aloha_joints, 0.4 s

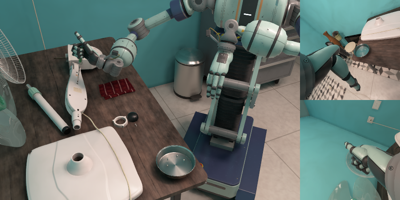R joints 19 60 -24 87 127 85 10, 538 -672 285, 78 -52 36, -60 -77 19, 0, tips 68 94 80, 22 39 60, 5 38 58, -12 34 51. L joints 92 14 -81 107 56 -99 87, 517 -42 253, 0 0 -100, -100 0 0, 96, tips 15 12 123, 21 -106 124, 4 -106 125, -13 -107 122. Torso joints 347. Camera 1496 97 982, -71 -29 -64, -38 93 0
[1.607, 0.252, -1.413, 1.862, 0.983, -1.719, 1.518, 1.00, 0.015, 0.012, 0.123, 0.021, -0.106, 0.124, 0.004, -0.106, 0.125, -0.013, -0.107, 0.122, 0.330, 1.045, -0.420, 1.525, 2.223, 1.492, 0.180, 0.00, 0.068, 0.094, 0.080, 0.022, 0.039, 0.060, 0.005, 0.038, 0.058, -0.012, 0.034, 0.051, 0.347]

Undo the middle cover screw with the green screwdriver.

[1.608, 0.252, -1.412, 1.862, 0.985, -1.721, 1.517, 1.00, 0.015, 0.012, 0.123, 0.021, -0.106, 0.124, 0.004, -0.106, 0.125, -0.013, -0.107, 0.122, 0.680, 0.744, -0.358, 1.097, 2.031, 1.845, 0.059, 0.00, 0.064, 0.096, 0.080, 0.022, 0.044, 0.057, 0.005, 0.043, 0.053, -0.013, 0.039, 0.047, 0.346]
